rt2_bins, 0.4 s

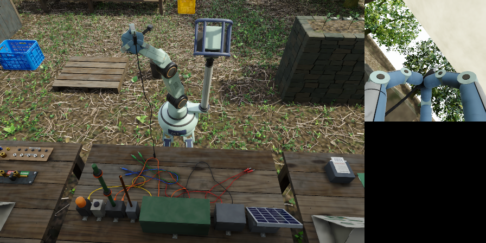R 475 -113 920, 82 29 50, 4 -89 45, 7, tips 0 -13 132, 7 3 128, -11 8 133. Base. Camera 1263 83 1359, -67 -2 -74, -3 100 0

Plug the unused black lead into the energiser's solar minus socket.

0 128 128 128 128 128 128 255 128 128 128 128 128 128 128 128 128 128 180 128
